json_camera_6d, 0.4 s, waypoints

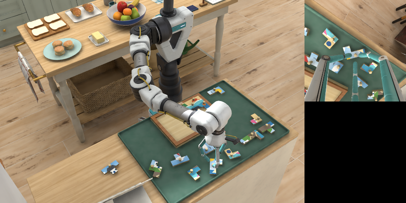R 259 254 1366, 7 72 69, -81 44 -38, 27, tips 0 -20 200, 17 10 200, -17 10 200. Base. Camera 1193, -7 -72 -69
{"arm": {"position": [0.259, 0.254, 1.366], "rotation": [0.579, 0.538, -0.612, -0.812, 0.444, -0.378], "gripper": 0.027, "thumb": [0.000, -0.020, 0.200], "index": [0.017, 0.010, 0.200], "middle": [-0.017, 0.010, 0.200]}, "base": [0.000, 0.000, 0.000]}

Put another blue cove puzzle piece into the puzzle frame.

{"arm": {"position": [0.260, 0.258, 1.366], "rotation": [0.589, 0.527, -0.613, -0.805, 0.448, -0.388], "gripper": 0.026, "thumb": [0.000, -0.020, 0.200], "index": [0.017, 0.010, 0.200], "middle": [-0.017, 0.009, 0.200]}, "base": [0.000, 0.000, 0.000]}
